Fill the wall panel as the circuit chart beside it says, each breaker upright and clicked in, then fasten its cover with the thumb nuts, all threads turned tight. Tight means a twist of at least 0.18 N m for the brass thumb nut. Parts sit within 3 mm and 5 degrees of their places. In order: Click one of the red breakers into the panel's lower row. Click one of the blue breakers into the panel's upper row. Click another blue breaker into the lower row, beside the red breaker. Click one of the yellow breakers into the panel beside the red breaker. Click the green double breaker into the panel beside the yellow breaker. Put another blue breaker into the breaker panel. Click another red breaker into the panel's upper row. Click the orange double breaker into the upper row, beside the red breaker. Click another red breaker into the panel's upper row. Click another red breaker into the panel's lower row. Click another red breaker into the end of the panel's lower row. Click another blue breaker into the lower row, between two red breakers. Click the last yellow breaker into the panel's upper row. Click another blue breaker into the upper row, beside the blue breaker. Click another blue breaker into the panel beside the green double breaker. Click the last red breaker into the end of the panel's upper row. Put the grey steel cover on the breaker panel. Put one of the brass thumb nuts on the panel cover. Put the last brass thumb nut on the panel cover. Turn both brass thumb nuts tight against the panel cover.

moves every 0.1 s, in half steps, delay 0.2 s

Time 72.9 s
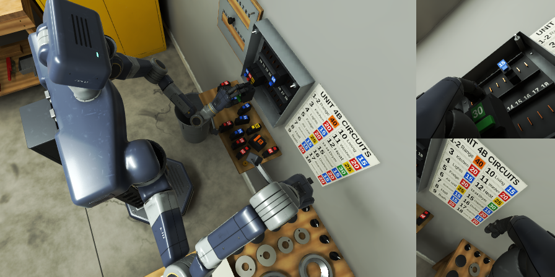C567 R558662282500600500590500544096t515488623i524605624m506606625r490540566l479539560e493662230 L548714397591501541499600500068t515495625i523412625m506412625r490457556l478458551e446720430

hold
hold
L494498502499500498500
L496498501
hold
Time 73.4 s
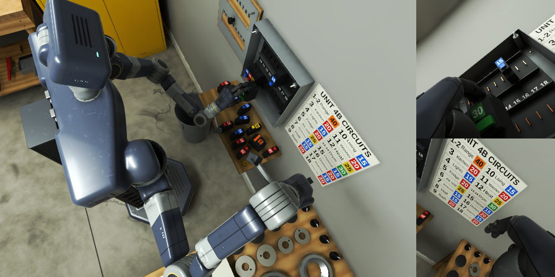C567 R558662282500600500590500544096t515488623i524605624m506606625r490540566l479539560e493662230 L550714398591501541499600500068t515495625i523412625m506412625r490457556l478458551e449719429

hold
L506496504503500501500
L518496511t505434474
L531498517501500502500
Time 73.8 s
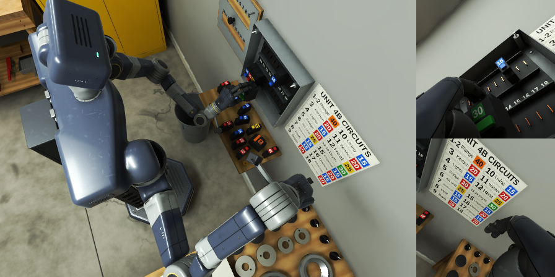C567 R558662282500600500590500544096t515488623i524605624m506606625r490540566l479539560e493662230 L550714398591500541500600500068t515495625i523412625m506412625r490457556l478458551e449719429

L541498522
L546498522e536478494
L543498521
L536496519
